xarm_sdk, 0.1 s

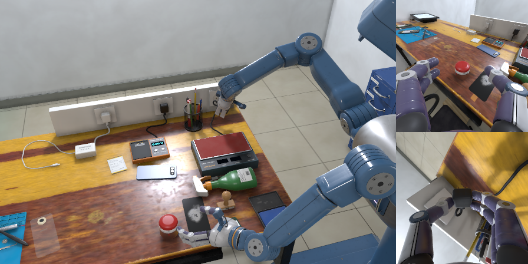R 434 -627 95, -11 -57 -82, 62 60 -50, 29, tips 0 -22 144, 12 24 146, -12 24 146. L 714 -46 150, 58 -75 -31, -79 -61 0, 86, tips 0 52 146, 12 -51 147, -12 -51 147. Camera 864 622 1061, -19 -74 -64, -97 25 -1
right.set_servo_cartesian([434.3, -627.2, 95.3, -148.6, 16.8, 143.9])
right.set_gripper_position(196)
right.move_thumb(0.0, -22.3, 144.1)
right.move_index(11.5, 24.0, 145.9)
right.move_middle(-11.5, 23.9, 145.9)
left.set_servo_cartesian([714.0, -46.4, 150.2, -179.4, -71.8, -52.7])
left.set_gripper_position(580)
left.move_thumb(0.0, 52.3, 145.6)
left.move_index(11.5, -50.8, 146.9)
left.move_middle(-11.5, -50.8, 146.9)

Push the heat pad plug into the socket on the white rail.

right.set_servo_cartesian([431.6, -626.3, 97.7, -144.6, 12.3, 152.6])
right.set_gripper_position(98)
right.move_thumb(0.0, 13.2, 124.4)
right.move_index(11.5, -7.1, 132.9)
right.move_middle(-11.5, -7.2, 132.9)
left.set_servo_cartesian([713.8, -46.4, 150.4, -179.3, -71.8, -52.8])
left.set_gripper_position(581)
left.move_thumb(0.0, 52.6, 145.5)
left.move_index(11.5, -51.2, 146.9)
left.move_middle(-11.5, -51.2, 146.9)
